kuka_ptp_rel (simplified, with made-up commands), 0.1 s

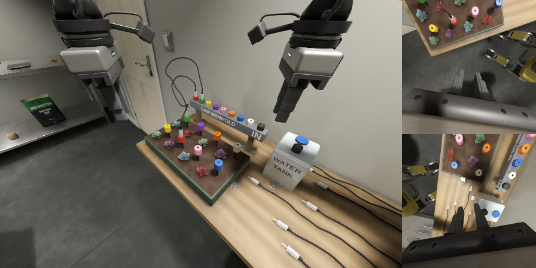R joints 127 44 -101 107 -60 97 -13, 381 -170 283, 0 1 -100, 96 -26 0, 24. L joints 136 42 -111 106 -55 92 -17, 382 170 284, 0 -1 -100, -97 -25 0, 24. Torso joints 414. Base. Head 0 40. Camera 125 0 437, 77 0 -64, 0 -100 0

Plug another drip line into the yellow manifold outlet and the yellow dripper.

L: PTP_REL {A1 -0.01, A2 -0.06, A3 0.00, A4 -0.03, A5 0.01, A6 0.00, A7 0.02}
SET_base({forward 0.0, left 0.0, turn_left -0.79})
